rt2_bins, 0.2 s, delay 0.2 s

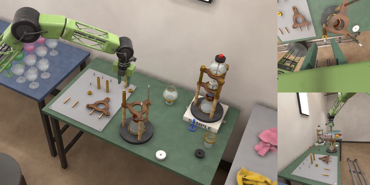R 945 -178 358, 0 0 -100, 75 -66 0, 41. Base. Camera 559 -1426 1556, 26 67 -69, 95 -32 4

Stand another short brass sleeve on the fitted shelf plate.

0 123 157 111 128 128 128 151 128 128 128
